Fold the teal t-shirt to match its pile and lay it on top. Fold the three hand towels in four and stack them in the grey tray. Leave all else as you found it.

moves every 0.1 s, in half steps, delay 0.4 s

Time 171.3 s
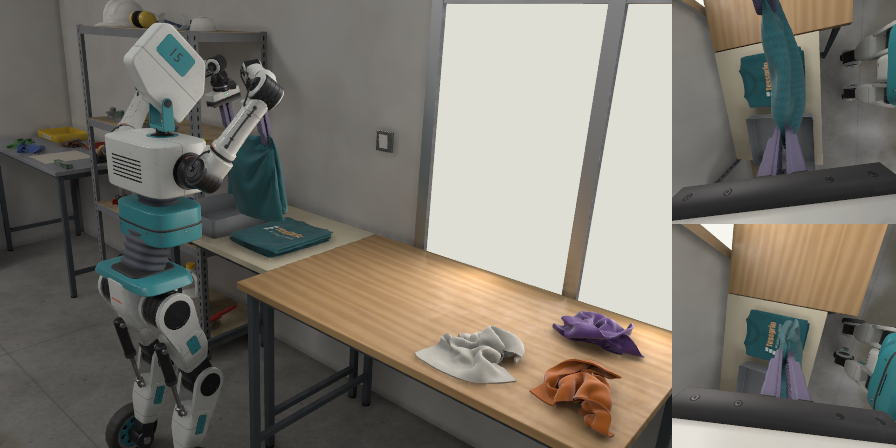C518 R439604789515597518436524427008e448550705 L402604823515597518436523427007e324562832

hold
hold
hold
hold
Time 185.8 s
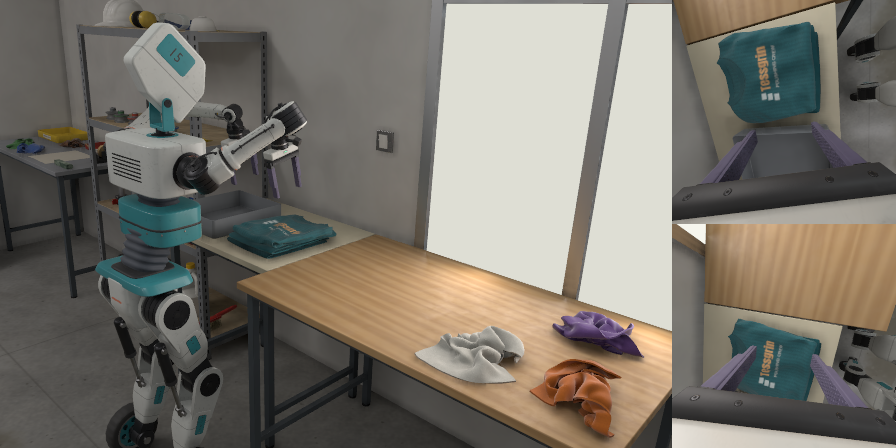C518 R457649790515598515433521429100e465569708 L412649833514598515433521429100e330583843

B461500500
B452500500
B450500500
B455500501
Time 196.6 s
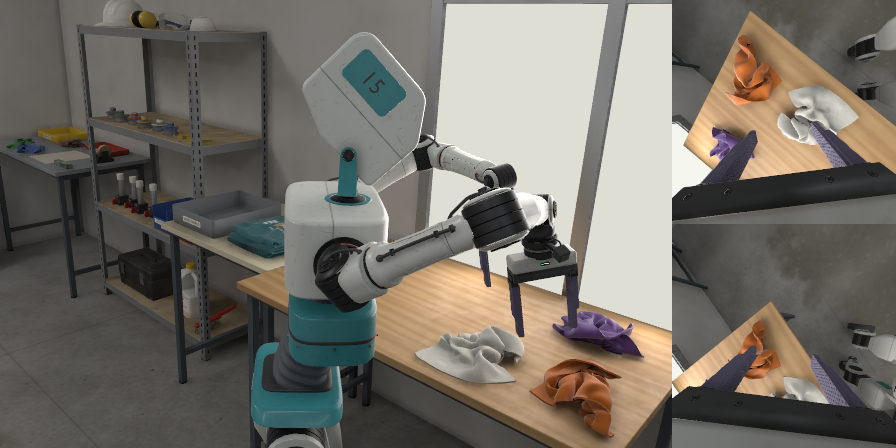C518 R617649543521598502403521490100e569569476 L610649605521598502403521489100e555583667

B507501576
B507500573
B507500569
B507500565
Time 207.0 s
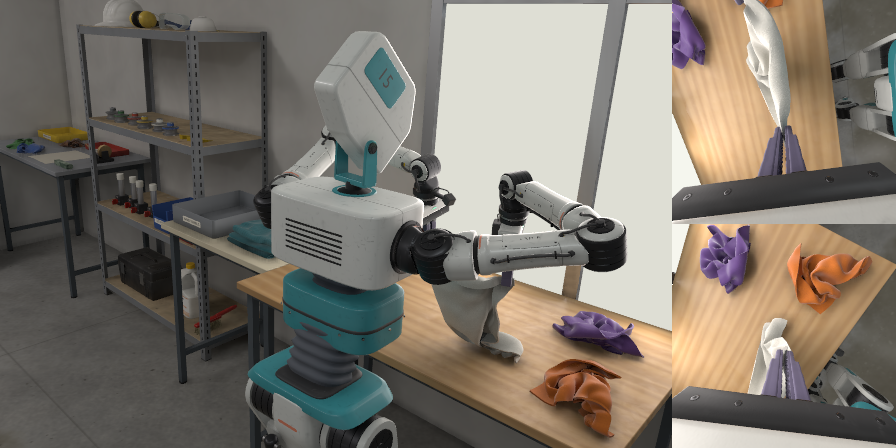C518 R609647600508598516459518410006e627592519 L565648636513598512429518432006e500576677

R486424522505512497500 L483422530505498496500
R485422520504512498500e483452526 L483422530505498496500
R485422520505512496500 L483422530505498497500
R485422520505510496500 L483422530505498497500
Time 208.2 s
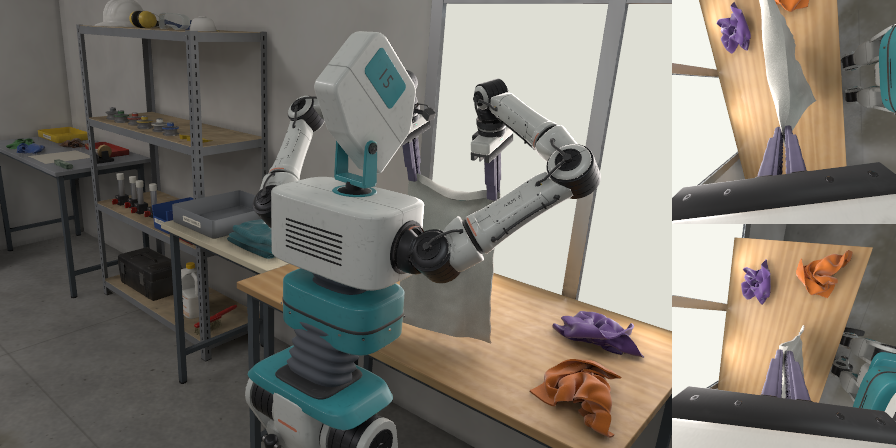C518 R599596615519595523439530427006e614561536 L554596657521595522434530431006e477558673

R484438517506504495500 L483438519506500495500e483480477
R488456512 L488456512e484480476
R494478507 L494478505e490486485
R501494502501500497500 L499494503502498499500
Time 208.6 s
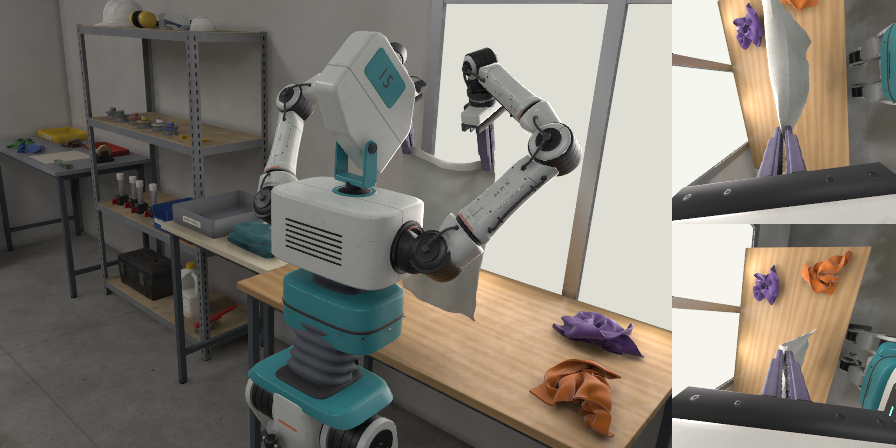C518 R595578620524594526437535431006e605553543 L550578663524594526436535432006e471551667

hold
hold
hold
hold
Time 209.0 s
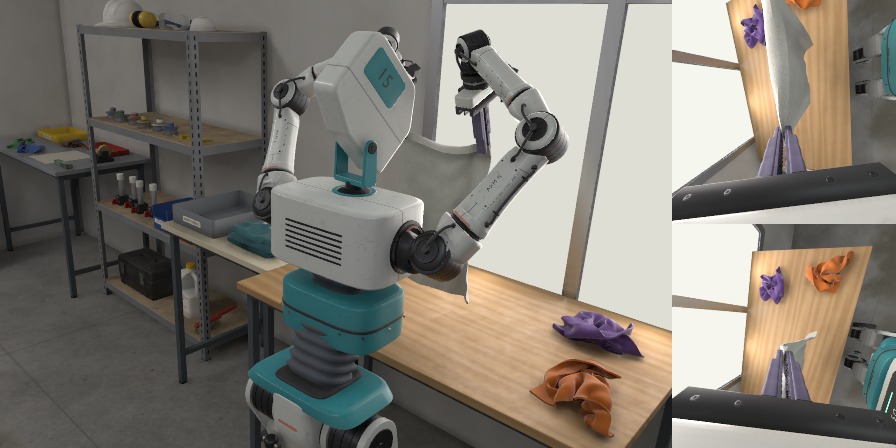C518 R593572621526593527437538432006e601550545 L548572664526593527436538433006e469549664

hold
hold
hold
hold
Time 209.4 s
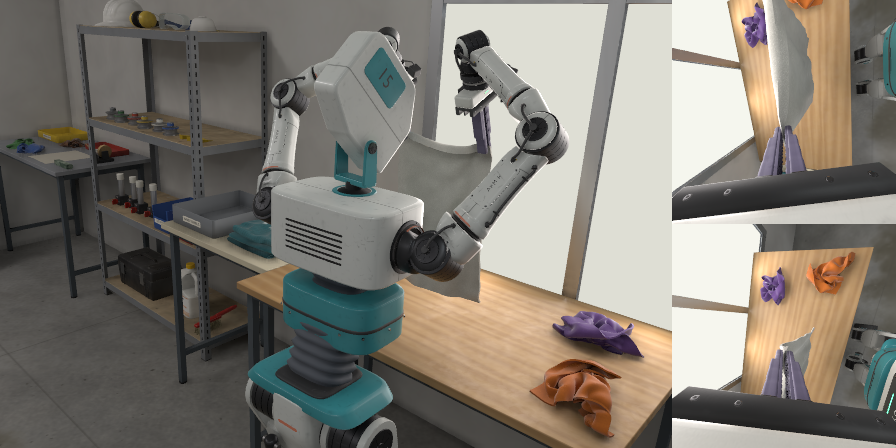C518 R593572621526592528437538432006e601550545 L548572664526593528437538432006e469549664

hold
hold
hold
hold
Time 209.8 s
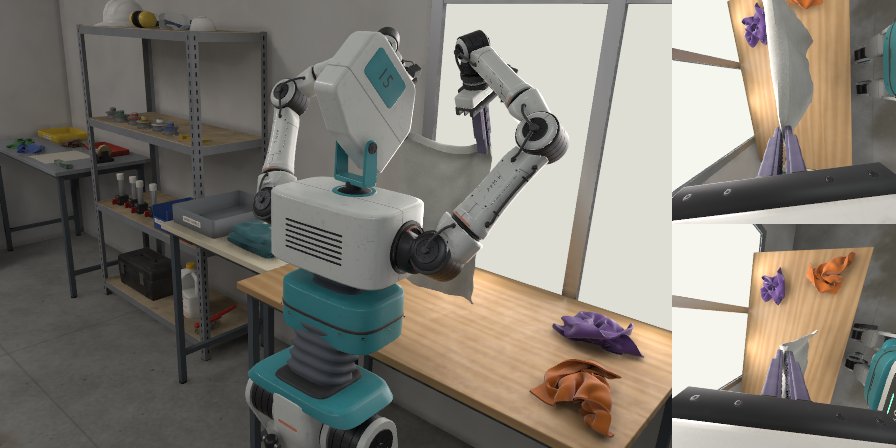C518 R593572621526592528437538432006e601550545 L548572664526593528437538432006e469549664

hold
hold
hold
hold
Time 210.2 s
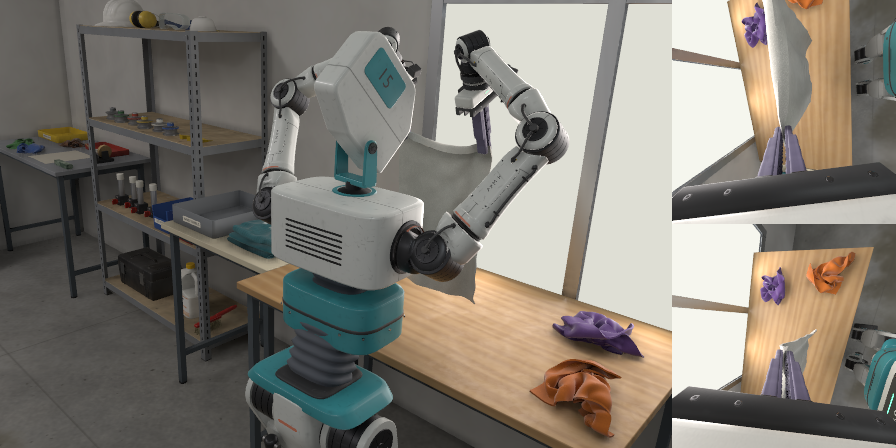C518 R593572621526592528437538432006e601550545 L548572664526593528437538432006e469549664

hold
hold
hold
hold
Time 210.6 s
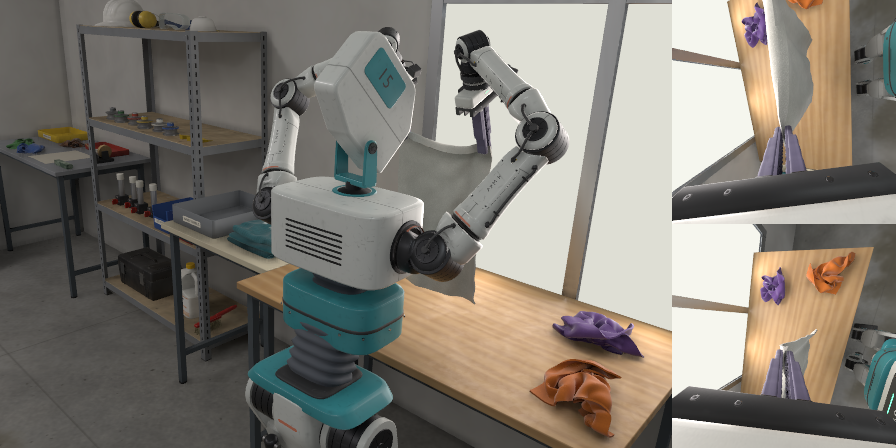C518 R593572621526592528437538432006e601550545 L548572664526593528437538432006e469549664

hold
hold
hold
hold
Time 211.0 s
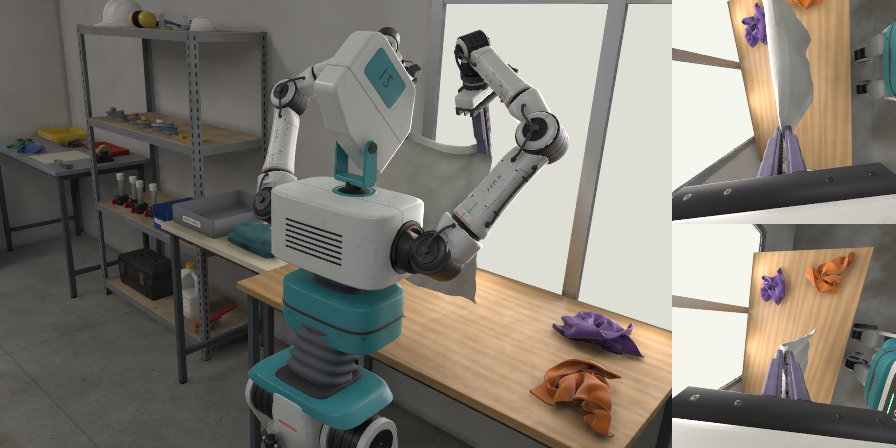C518 R593572621526592528437538432006e601550545 L548572664526593528437538432006e469549664

hold
hold
hold
hold
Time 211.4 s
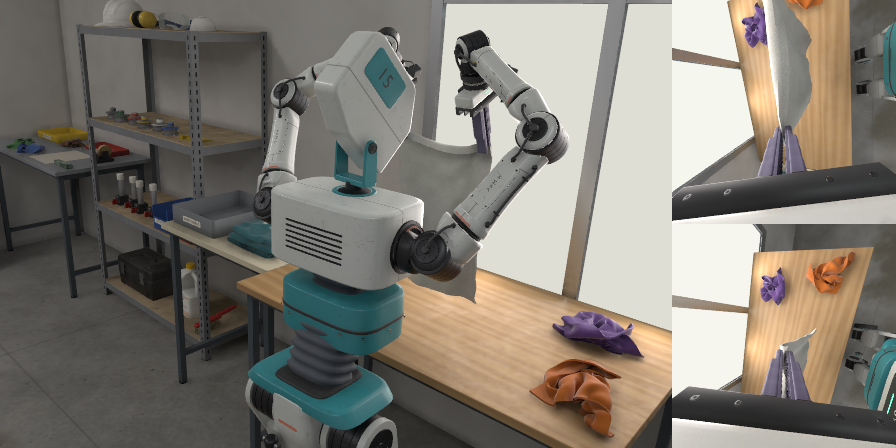C518 R593572621526592528437538432006e601550545 L548572664526593528437538432006e469549664

hold
hold
hold
hold
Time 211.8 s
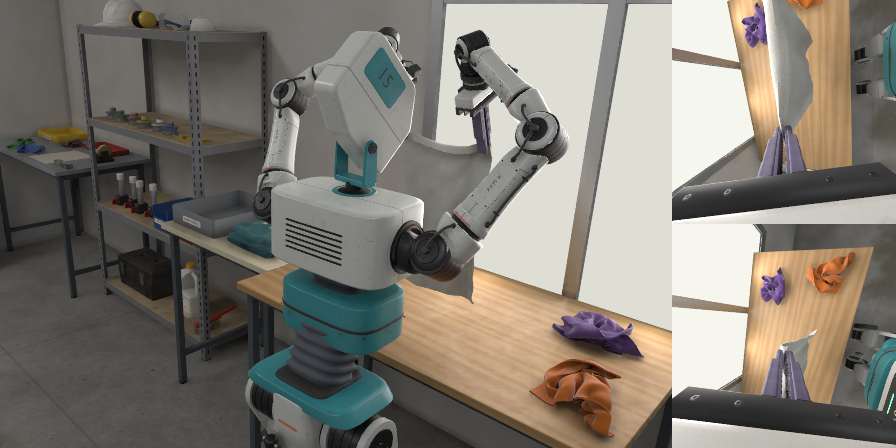C518 R593572621526592528437538432006e601550545 L548572664526593528437538432006e469549664

hold
hold
hold
hold
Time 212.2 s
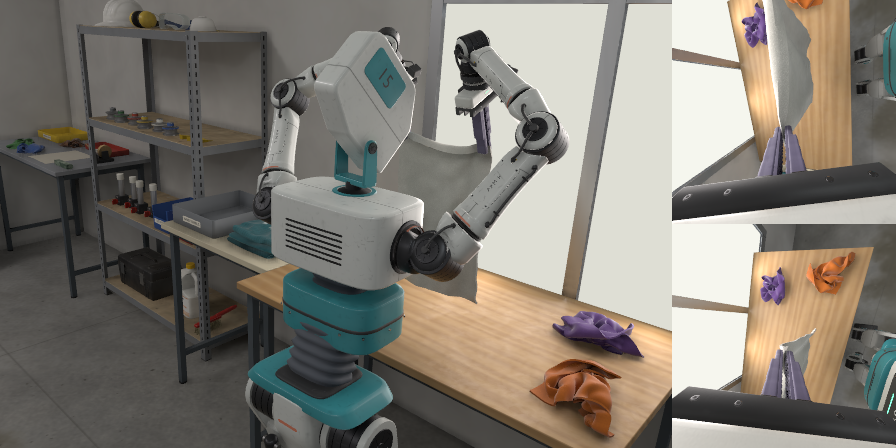C518 R593572621526592528437538432006e601550545 L548572664526593528437538432006e469549664

hold
hold
hold
R511502515502502499500 L511500515502500499500
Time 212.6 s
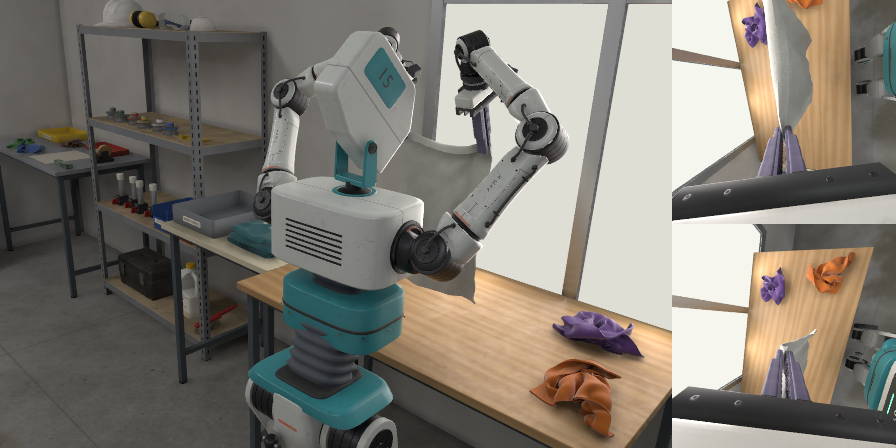C518 R593572621526592528437538432006e601550545 L548572664526593528437538432006e469549664

R524502531504502498500 L524502531503500496500
R538508546503500496500 L538508548503500496500
R545512558505498496500 L546512560505500496500
R550518563506500495500 L550518563506500495500
R552522562506500495500 L550522563506500495500
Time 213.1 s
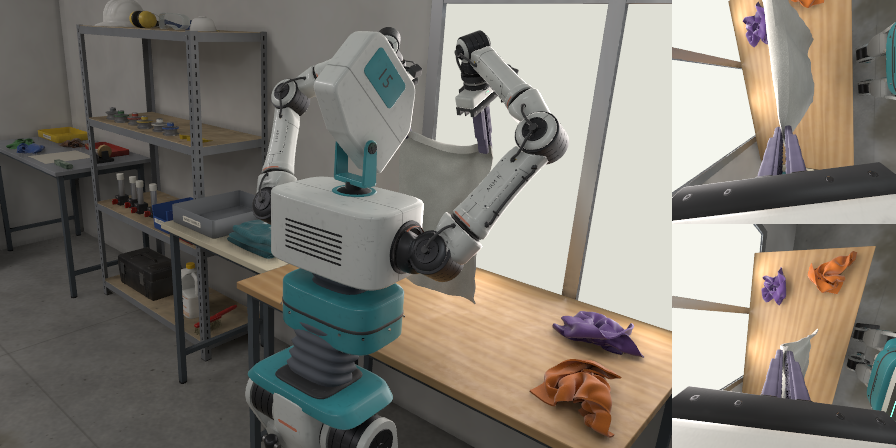C518 R596572624527592529437539433006e602550546 L550573667527592529437539433006e470549664

R551526560506500495500 L549526561506500495500
R550530558506500495500 L547530557506500495500
R548534555505500496500 L548534555505500496500e523516511
R546536551505500496500 L547536553505500496500e525518510
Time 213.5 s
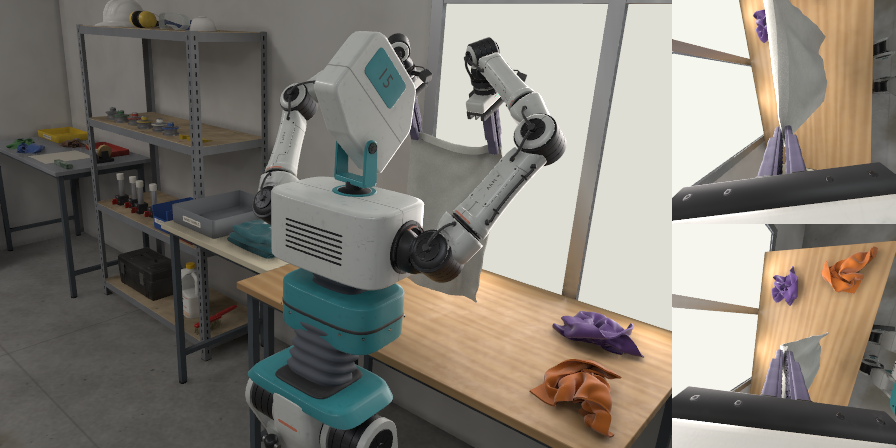C518 R606576638530590532438543434006e603553554 L561576681529590532438543434006e476553667

R545544547505500496500 L546544549505500496500e522522514
R543550544505500496500 L543552544
R539556541 L539556541503500496500
R535558537504500498500 L535558537
